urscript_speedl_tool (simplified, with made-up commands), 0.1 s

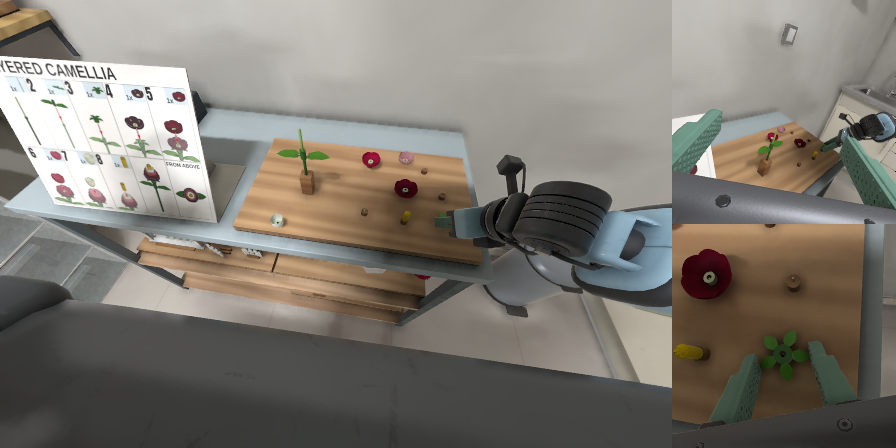R 245 396 258, -9 84 54, 99 1 15, 46. L -331 81 232, 84 7 53, 54 -7 -84, 110. Base. Camera 448, 0 85 53, 100 0 0

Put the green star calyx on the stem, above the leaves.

right: speedl(in_tool([0.058, -0.019, -0.065, 0.00, 0.00, 0.00]), a=5)
right: rq_move(153)
left: speedl(in_tool([0.000, 0.000, 0.000, 0.00, 0.00, 0.00]), a=5)
left: rq_move(0)
set_base([0.000, 0.000, 0.00])
